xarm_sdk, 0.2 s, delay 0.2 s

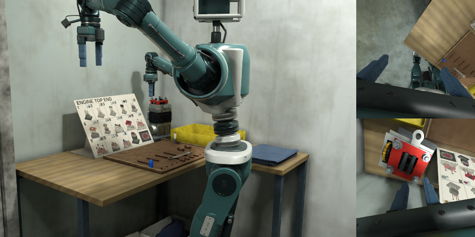R 471 -617 1079, 0 -1 -100, -6 100 -1, 30. L 430 230 1283, 0 0 -100, 0 -100 0, 110. Base. Camera -164 1453 1330, 22 -96 -18, -97 -23 2
right.set_servo_cartesian([470.7, -617.3, 1079.3, -179.2, -0.2, -176.5])
right.set_gripper_position(230)
left.set_servo_cartesian([429.6, 230.3, 1282.8, 180.0, 0.0, 0.1])
left.set_gripper_position(850)
base.move(0.0, 0.0, 0.0)

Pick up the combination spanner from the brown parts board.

right.set_servo_cartesian([442.0, -565.6, 1094.7, -179.0, -0.1, -163.5])
left.set_servo_cartesian([429.6, 230.7, 1282.8, 180.0, 0.0, 0.1])
base.move(0.0, -0.1, 0.0)
